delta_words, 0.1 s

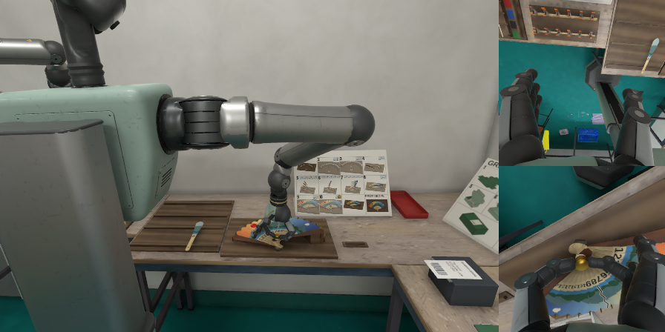R 73 587 855, -4 100 2, -89 -5 46, 13, tips 0 -17 128, 23 82 143, 0 14 130, -23 82 143. L -658 216 995, 0 100 -1, 100 0 -10, 126, tips 0 76 145, 23 -74 147, 0 -74 147, -23 -74 147. Base. Camera 632, -2 33 94, 100 5 0

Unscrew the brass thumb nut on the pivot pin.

R left 1 near 1 ccw 28 close 13t500505497i500496502m500491495r500496502 L right 0 tipaway 0 B500500500
